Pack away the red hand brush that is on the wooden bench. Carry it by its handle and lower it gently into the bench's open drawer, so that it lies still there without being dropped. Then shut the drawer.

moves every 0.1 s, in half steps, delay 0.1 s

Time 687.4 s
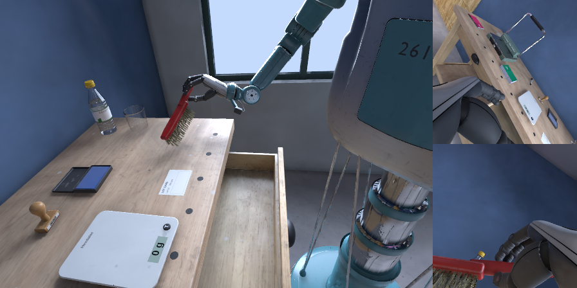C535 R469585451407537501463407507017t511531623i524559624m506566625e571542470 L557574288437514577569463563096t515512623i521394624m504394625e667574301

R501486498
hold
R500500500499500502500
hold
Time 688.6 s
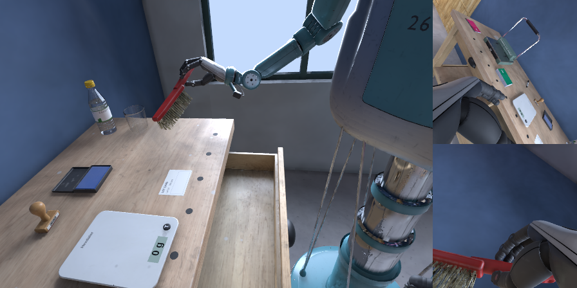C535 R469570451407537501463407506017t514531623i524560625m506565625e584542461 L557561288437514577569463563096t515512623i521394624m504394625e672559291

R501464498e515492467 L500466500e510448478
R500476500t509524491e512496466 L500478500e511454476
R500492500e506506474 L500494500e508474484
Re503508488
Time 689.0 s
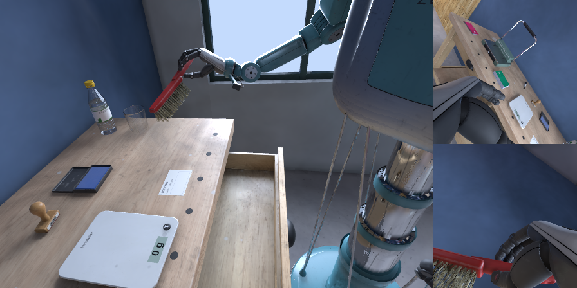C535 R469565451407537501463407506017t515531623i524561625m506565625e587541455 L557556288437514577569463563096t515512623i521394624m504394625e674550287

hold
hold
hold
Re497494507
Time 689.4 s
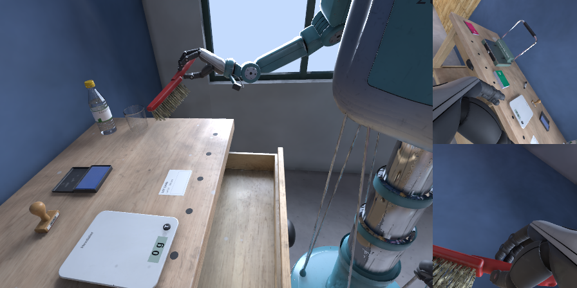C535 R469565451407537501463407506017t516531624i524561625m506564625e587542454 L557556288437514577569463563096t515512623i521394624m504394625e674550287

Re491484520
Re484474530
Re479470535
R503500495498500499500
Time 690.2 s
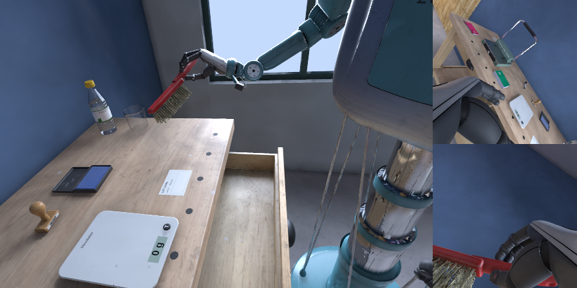C535 R471566445410543499457410508017t516531624i524561625m505564625e588538458 L557556288437514577569463563096t515512623i521394624m504394625e674550287

R534504412494496475500e558524448 L501500498
R540504401495494473500e554522446
R539502397493494472500e536508470
R539502397494494471500e510492507
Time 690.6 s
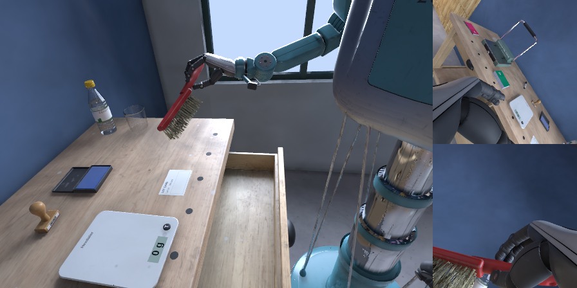C535 R479568425420559495441420510017t516531624i524561625m505564625e599542448 L557556288437513577569463563096t515512623i521394624m504394625e674550287

R539504399494494471500e485486526
R539508399495494469500e471492524
R540508400493494468500e464504512
R541508398493494468500e461518497
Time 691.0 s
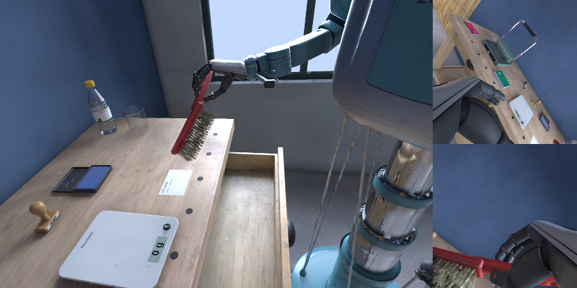C535 R488570403435575490424436510017t516531624i524561625m505564624e594541452 L557556288437514577569463563096t515512623i521394624m504394625e674550287

R539508399494494471500e459532479
R539506399494494471500e461540462
R539506399492494470500e466546444
R538510401492494470500e471548431
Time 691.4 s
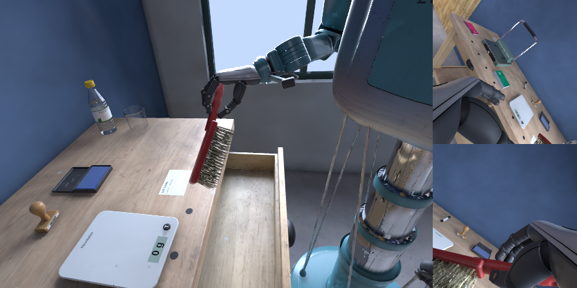C535 R497572382454587484411455510017t518530624i524561625m505562624e586549445 L557556288437514577569463563096t515512623i521394624m504394625e674550287

R535520402492494470500t502524491i498487495e475546422
R532538409492496470500e477536427
R527560420491496472500e465522453
R517580440490496478500e469512477
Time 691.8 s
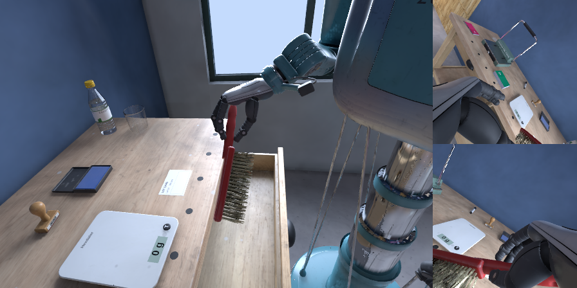C535 R505581362474594479404475508017t518530624i524561625m505562624e581557431 L557556287437514577569463563096t515512623i521394624m504394625e674550287

R509596462491496482500e486506487
R504602478491498487500
R500602487492500489500t500524491m501490496
R497592492493500490500
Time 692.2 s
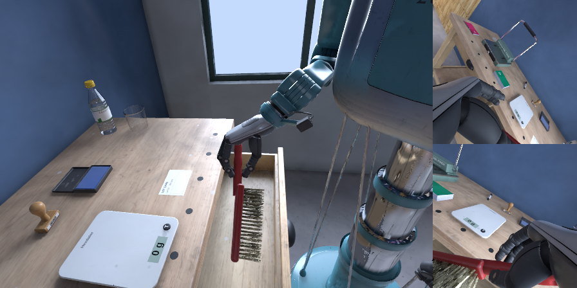C535 R506602355484595474401486508017t518530624i524561625m506562623e578558428 L557556288437514577569463563096t515512623i521394624m504394625e674550287

R499576497494500493500
R499556502
R499540502496500498500t501523492i499493498m499487495
R500532504
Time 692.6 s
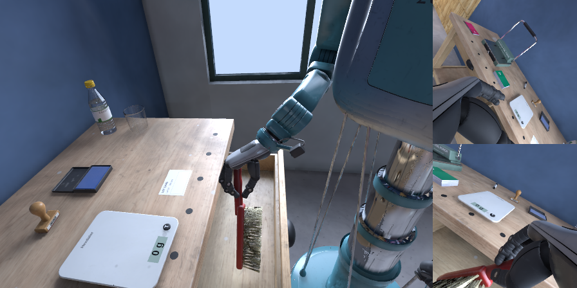C535 R506615355488595471401490508010t516533623i523552622m507563624e577559426 L557556288437514577569463563096t515512623i521394624m504394625e674550287

R500530504m499485494
R501530507t501523491m499484493e486500507
R501530507e481498509
R500532509e489500504
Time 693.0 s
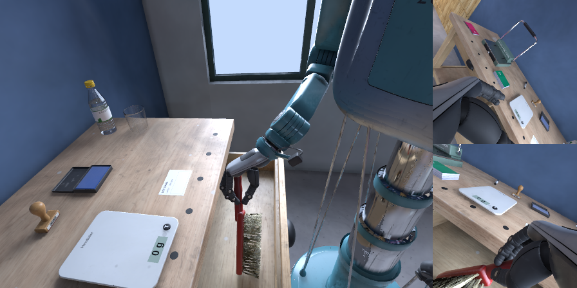C535 R506621356488595471401490508009t517534624i523551622m506564625e575559427 L557556288437514577569463563096t515512623i521394624m504394625e674550287

R501532507e498502495
R501534507e501502494
R500534509t501524491i499495499m499482492e499502493
R499536515e500502496
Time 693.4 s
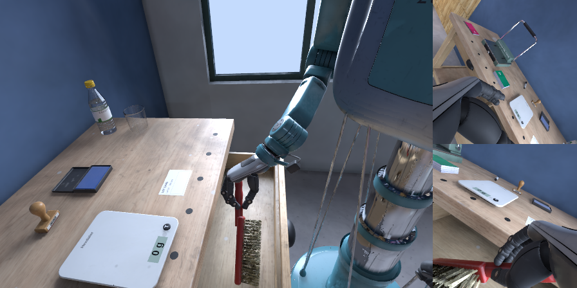C535 R506628358488595470401490508009t516534624i523551622m506564625e575559427 L558556288437514577569463563096t515512623i521394624m504394625e674550287

R501540521e502500496
R504544524e502500496
R503544526e500502496
R501544527e501502494
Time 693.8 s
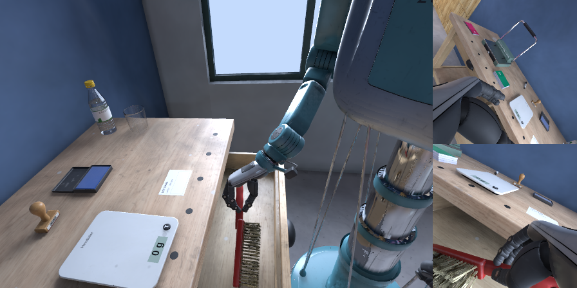C535 R507637363488595470401490508009t515534624i523551623m504564626e575559426 L558556288437514577569463563096t515512623i521394624m504394625e674550287

R501544527t502523491m501481490e494502493
R502544523503500499500e486502496
R501542522e485502495
R500540520
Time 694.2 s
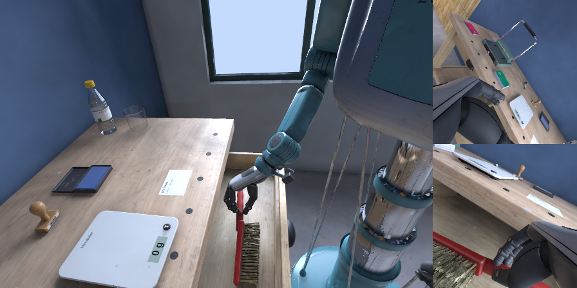C535 R507646368488595471401490508009t514534624i523550623m506564626e573559425 L557556288437514577569463563096t515512623i521394624m504394625e674550287

R501538516t503521493i499498499m499482491
R503534512t503517493i498495498m500492498e486504487
R500528509i498492497e479502492
R498524508t500493503i501504502m501507505
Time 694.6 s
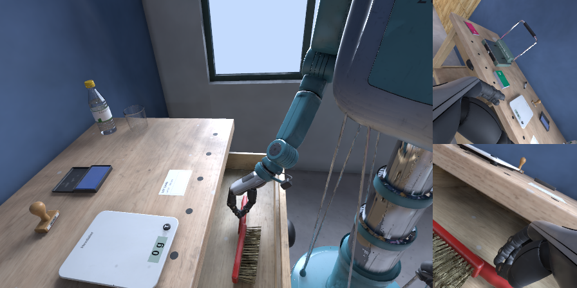C535 R507653370488595471401490508000t515545621i523551623m506551621e571560422 L558556288437514577569463563096t515512623i521394624m504394625e674550287

Rt500496503i501500502m500502504
R500500500500500500500
Rt500499502i500497500m500497501
Rm500499500
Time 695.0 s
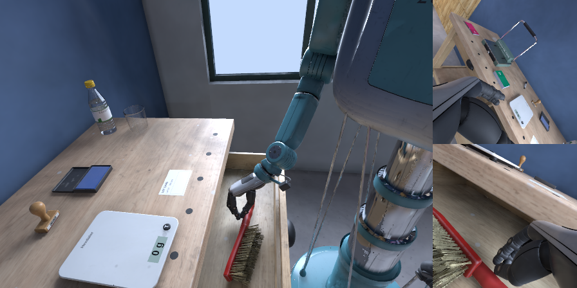C535 R507654371488595471401490508000t515541624i524552626m506553625e570560422 L557556288437514577569463563096t515512623i521394624m504394625e674550287

Rt502510496i499493497m500494497
Rt503521491i497488495m499490494
Rt503525488i496486494m499488493
R501496498501502498500t503517492i497492497m499494496
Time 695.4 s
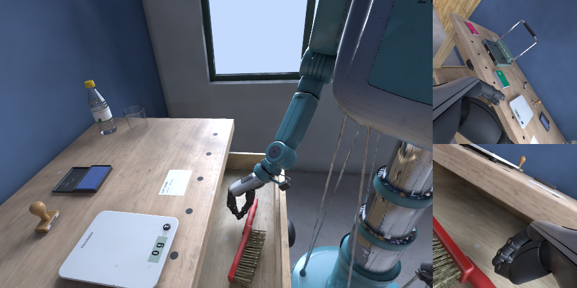C535 R506654371488595471401490508000t515545623i524549625m507551624e570560422 L557556288437514577569463563096t515512623i521394624m504394625e674550287

R501490498503504499500t501496498i500507500m500508500
R500482500506508496500t500479501i501519501m499521502
R503472499510512493500t500476502i501524501m500517502
R506470496511514492500t500477502i500516500m500517501
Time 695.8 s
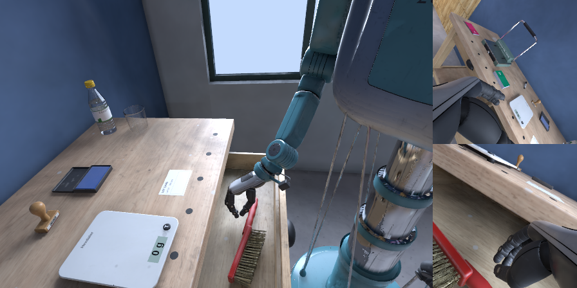C535 R507650371489596476401492513021t516531623i525565626m506567625e571560423 L557556288437514577569463563096t515512623i521394624m504394625e674550287

R509474495511516492500t500488501i499510500m500508500
R511484494511516492500
R514492493512516493500t500499500i499502500m500501500
R515498492512516493500
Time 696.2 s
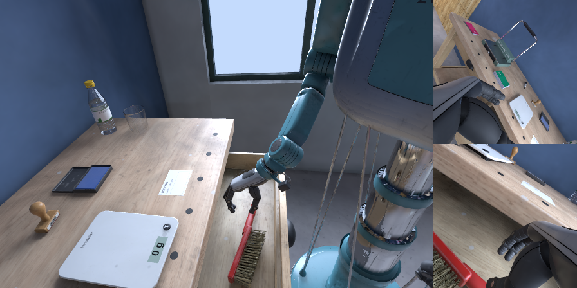C535 R509647370492599485403496524041t515519624i524575626m506575625e573560421 L557556288437514577569463563096t515512623i521394624m504394625e674550287

R516500490512518493500
R517502492512516493500
R516502494512516493500
R513502495510512493500
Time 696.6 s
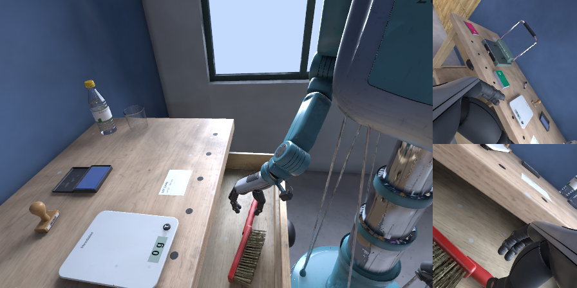C535 R513647369497600494407499535040t516519624i524574625m506575625e575561414 L557556288437514577569463563096t515512623i521394624m504394625e674550287

R509500495506508496500
R503500499504506497500
hold
R500500500500500500500
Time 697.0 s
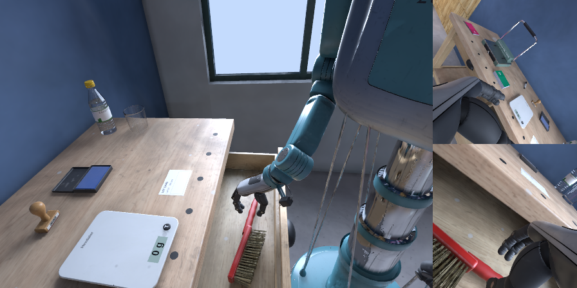C535 R514647368499600497408500540040t516519624i524574625m506575625e575562411 L557556288437514577569463563096t515512623i521394624m504394625e674550287

hold
hold
R500506500
R500512500
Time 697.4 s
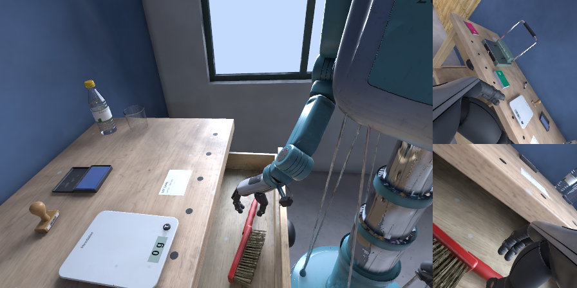C535 R514647369499600497408500539040t516519624i524574625m506575625e575562411 L557556288437514577569463563096t515512623i521394624m504394625e674550287

R500520500
R498528499
R499534502
R497536501
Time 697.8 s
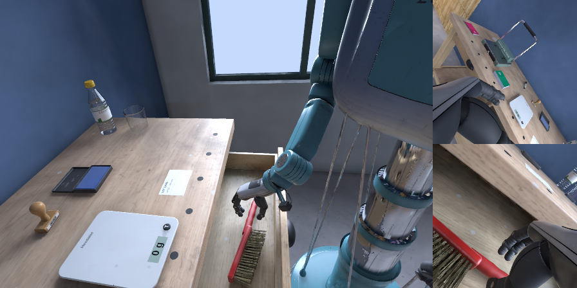C535 R514653369499600497408500539040t516519624i524574625m506575625e573562408 L557556288437514577569463563096t515512623i521394624m504394625e674550287

R499530502
R500520500
R500512500
hold
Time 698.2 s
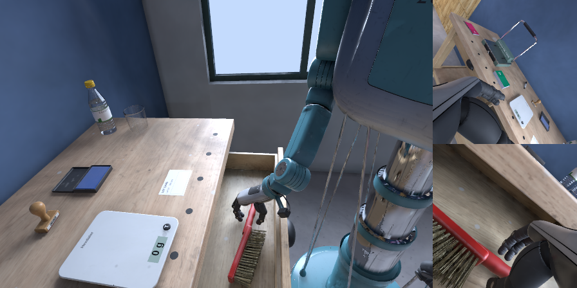C535 R514658369499600497408500539040t516519624i524574625m506575625e570562405 L557556288437514577569463563096t515512623i521394624m504394625e674550287

hold
Rt500501500i500499500m500499500
R502500501t500505500i500495500m500495500
hold
Ri500495500m500495500
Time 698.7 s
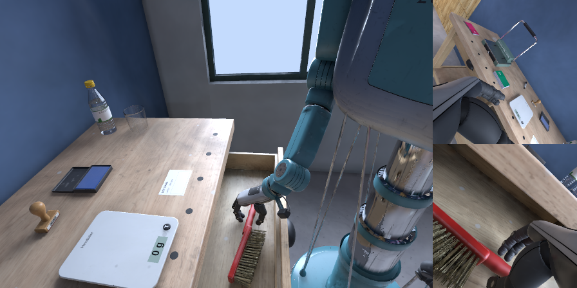C535 R514658369499600497408500539033t516523624i524571625m506571625e570562405 L557556288437514577569463563096t515512623i521394624m504394625e674550287

Rt499503500i500495500m500495500
Ri500495500m500495500
Rt500503500i500495500m500495500
Rt500503500i500495500m500495500
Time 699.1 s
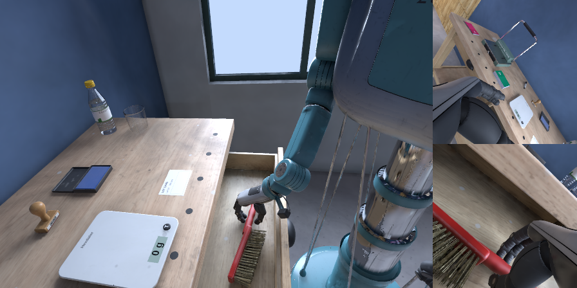C535 R514658369499600497408500539025t515526624i524565626m506565625e570562405 L557556288437514577569463563096t515512623i521394624m504394625e674550287

Rt500503500i500495500m500495500
Rt500503501i500494500m500499500
Rt500499501i500496500m500501500
Rt501507498i499496498m500496498
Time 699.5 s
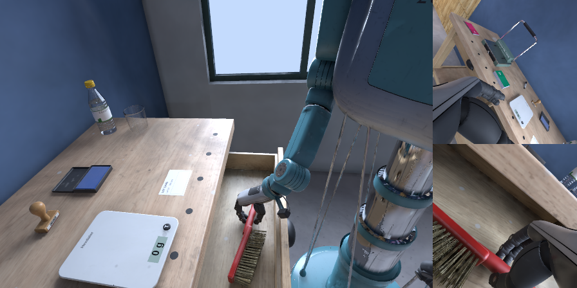C535 R514658369498600497408500539020t515527625i524561626m506563626e570562405 L557556288437514577569463563096t515512623i521394624m504394625e674550287

Rt502518494i498492496m499490496
Rt503528490i498488495m499486494
hold
R498494499i498487495
R499484497503498499500t503526490
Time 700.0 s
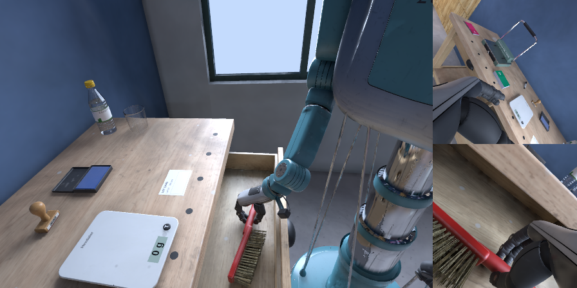C535 R514658369499600497408500539017t515529624i524560625m506561625e570562405 L557556288437514577569463563096t515512623i521394624m504394625e674550287

R498470495505496498500
R497454492508496497500
R498442490511496496500
R496438489511496496500
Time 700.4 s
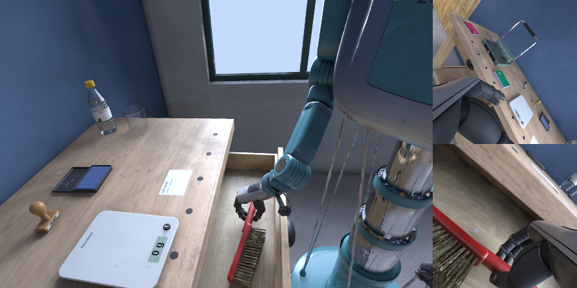C535 R514651368500600502407500537016t515529624i524560625m506561625e573562408 L557556288437514577569463563096t515512623i521394624m504394625e674550287

R496436489511494496500
R493434490511494496500
R490430489513494495500
R486426487513494495500
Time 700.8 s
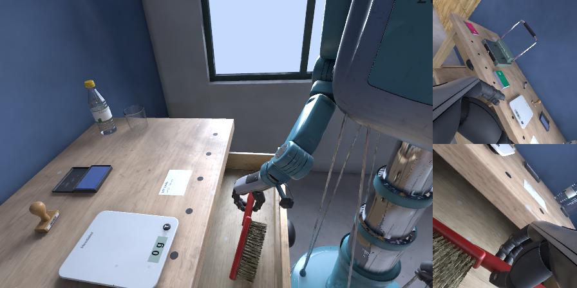C535 R513637366503599510406500533016t516529624i524560625m506560624e575562408 L557556288437514577569463563096t515512623i521394624m504394625e674550287

R484426488515492496500e485500495
R485426491515492496500e480500495
R486430491513492495500
R487436490513492495500
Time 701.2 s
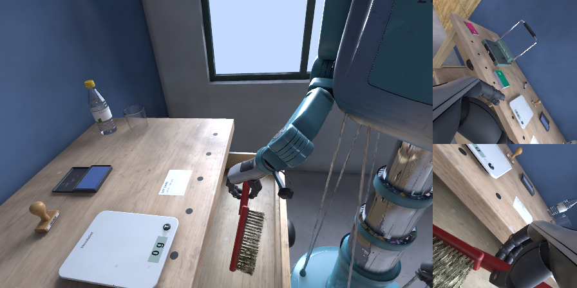C535 R510621364506597521404499528016t516529624i524560625m506560624e571562407 L557556288437514577569463563096t515512623i521394624m504394625e674550287

R491452491511494496500
R494468495
R496484498503498499500
R498494499t501526490m500489496
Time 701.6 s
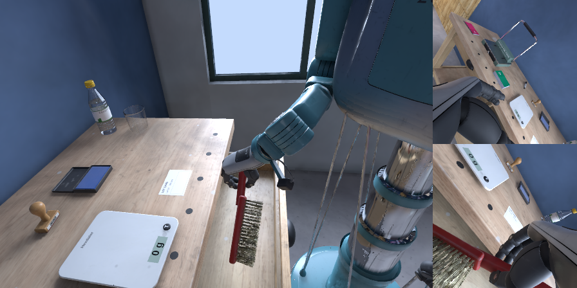C535 R508612363507596528403500524016t516529624i524560625m506560624e569562405 L557556288437514577569463563096t515512623i521394624m504394625e674550287

R500498500500500500500
hold
hold
R500506500497500501500
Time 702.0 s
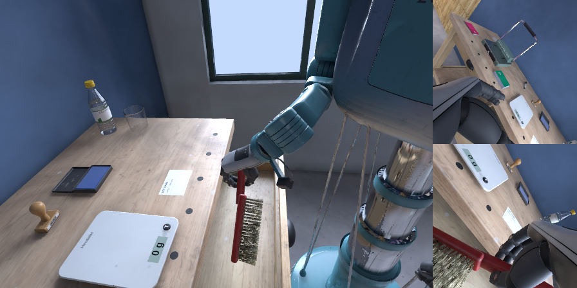C535 R508612363507596529403500524016t515529624i524560625m507560624e569562405 L557556288437514577569463563096t515512623i521394624m504394625e674550287

R500516500
R500534500
R499548497
R500550500
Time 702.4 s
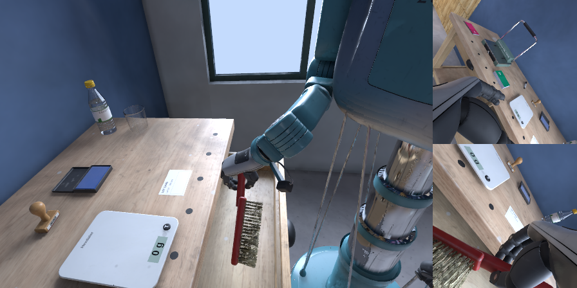C535 R508617363507596528403500524016t515529624i524560625m507560624e569562404 L557556288437514577569463563096t515512623i521394624m504394625e674550287

R501542503497500501500
R500534504
R502528505495502502500
R501524507493502501500
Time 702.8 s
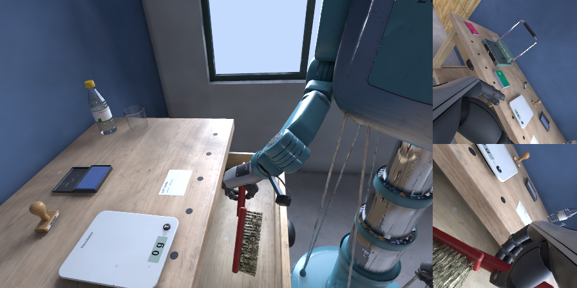C535 R508626364507596528403500524016t515529624i524560625m507560624e569562404 L557556288437514577569463563096t515512623i521394624m504394625e674550287

R504524511493500501500
R505528518490500502500
R507534523486500502500
R507538528483500503500
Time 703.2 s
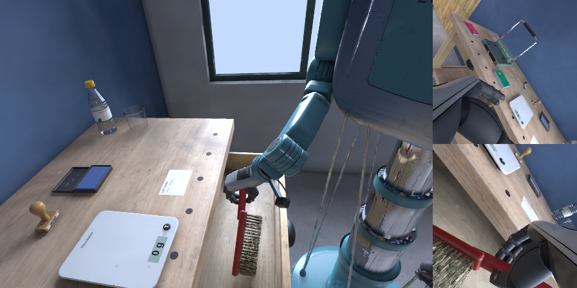C535 R509632366506597522403500525016t515529624i524560625m507561625e571562408 L557556288437514577569463563096t515512623i521394624m504394625e674550287

R507540528484500506500
R506542525484500506500
R507542523483500503500
R506542520483500503500
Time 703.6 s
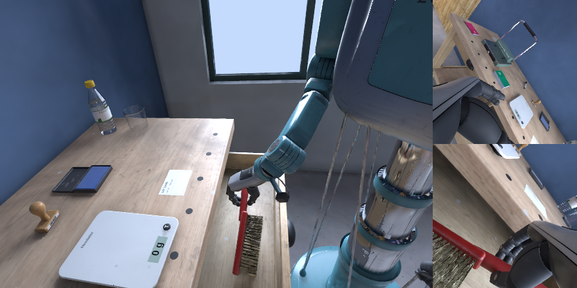C535 R510641371502599510403500525016t515529624i524560625m507561625e573561414 L557556288437514577569463563096t515512623i521394624m504394625e674550287

R506542520485500504500
R504540515487500505500
R503536512488500503500
R502532510488500501500
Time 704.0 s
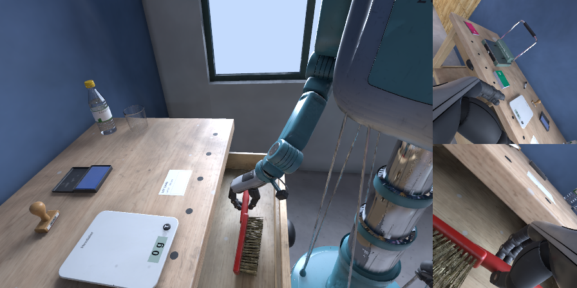C535 R511650374500600500403500525016t515529624i524560625m507561625e573561417 L557556288437514577569463563096t515512623i521394624m504394625e674550287

R501530507490500502500
R502526505492500503500
R503520504493500501500
R501514503496500500500
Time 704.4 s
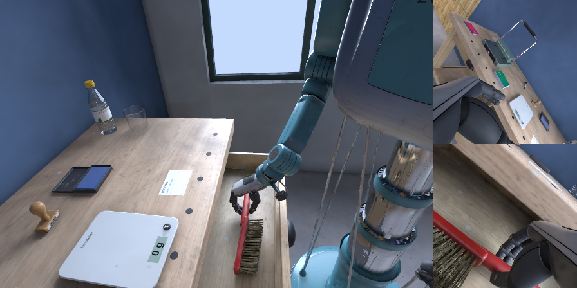C535 R511656376498600492403500525016t515529624i524560625m507561625e572561416 L557556288437514577569463563096t515512623i521394624m504394625e674550287

R500510500t502524492i498489496
R500506500t501511497i499495499m499495498
R500502500500498500500t500499500i500501500m500501500
hold
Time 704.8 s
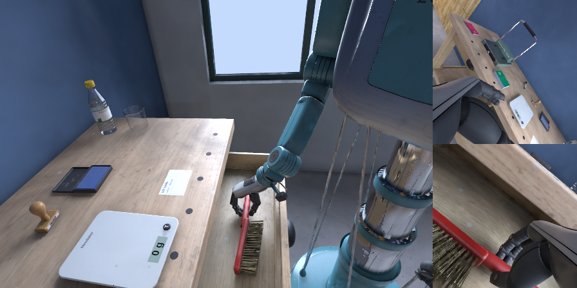C535 R511658376498600491403500525017t515529624i524560625m507561626e571561416 L557556288437514577569463563096t515512623i521394624m504394625e674550287

R500502500500500500500t500499500i500502500m500502500
Rt500499500i500502500m500502500
Rt500497500i500504500m500504500
Rt500492500i500509500m500509500
